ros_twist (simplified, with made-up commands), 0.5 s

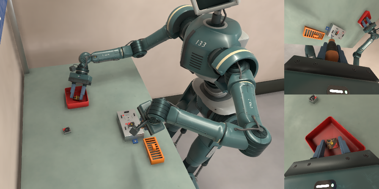R 609 -251 22, 39 58 -72, 82 -57 -1, 42. L 417 232 227, -3 -57 -82, 21 -81 55, 29. Base. Camera 726 953 1000, -29 -72 -63, -94 34 4

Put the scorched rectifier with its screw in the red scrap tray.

right_twist: {linear: {x: 0.000, y: 0.000, z: 0.029}, angular: {x: 0.00, y: 0.00, z: 0.00}}
right_gripper: {position: 0.042}
left_twist: {linear: {x: 0.000, y: 0.000, z: 0.000}, angular: {x: 0.00, y: 0.00, z: 0.00}}
left_gripper: {position: 0.000}
cmd_vel: {linear: {x: 0.000, y: 0.000}, angular: {z: 0.000}}
